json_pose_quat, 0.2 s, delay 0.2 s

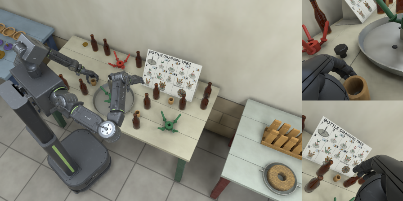R 440 -330 436, 0 0 -100, 100 0 0, 81, tips 13 -10 103, 18 89 104, 3 90 105, -11 90 102, -24 88 86. L 429 165 32, -16 -39 -91, -93 37 0, 51, tips 13 -8 104, 20 -71 106, 5 -71 105, -9 -34 55, -18 -33 50. Base. Camera -148 -1071 1727, 38 39 -84, 70 -72 -1
{"right": {"position": [0.440, -0.330, 0.436], "rotation": [0.001, -0.707, -0.707, 0.001], "gripper": 0.081, "thumb": [0.013, -0.010, 0.103], "index": [0.018, 0.089, 0.104], "middle": [0.003, 0.090, 0.105], "ring": [-0.011, 0.090, 0.102], "little": [-0.024, 0.088, 0.086]}, "left": {"position": [0.429, 0.165, 0.032], "rotation": [0.179, 0.546, -0.809, 0.121], "gripper": 0.051, "thumb": [0.013, -0.008, 0.104], "index": [0.020, -0.071, 0.106], "middle": [0.005, -0.071, 0.105], "ring": [-0.009, -0.034, 0.055], "little": [-0.018, -0.033, 0.050]}, "base": [0.000, 0.000, 0.000]}

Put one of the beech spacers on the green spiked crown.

{"left": {"position": [0.430, 0.165, 0.031], "gripper": 0.019, "thumb": [0.013, -0.015, 0.104], "index": [0.020, -0.061, 0.106], "middle": [0.005, -0.063, 0.106], "little": [-0.017, -0.033, 0.049]}}
